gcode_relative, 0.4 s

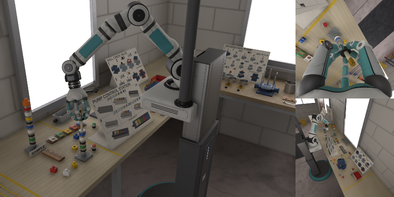R 390 406 1024, -29 12 -95, 8 99 10, 26, tips 0 -18 145, 21 -7 147, 14 19 147, -10 19 146, -16 -9 145. Base. Camera -505 1332 1744, 44 -79 -43, -86 -51 4

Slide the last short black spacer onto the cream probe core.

G91 G1 X2.8 Y-1.7 Z-33.9 A5.0 B11.7 C-4.5 S12.4
M100 (thumb) 0.0 -1.2 1.0
M100 (index) 2.2 2.7 1.2
M100 (ring) -1.6 0.3 0.9
M100 (little) -4.8 2.5 2.2
